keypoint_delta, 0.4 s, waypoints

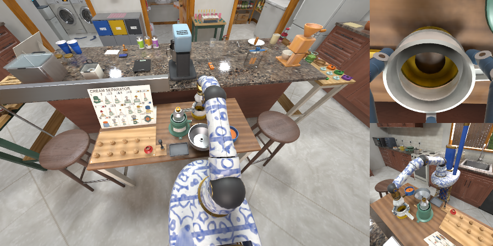R 116 730 683, 0 100 -1, -93 1 36, 111, tips 0 -67 147, 54 30 147, -54 31 146. Base. Head -6 54. Camera 801, 0 81 59, 100 0 0

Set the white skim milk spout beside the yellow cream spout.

R499511500487501506515500495t500516501i476488499m525487499 B500500500
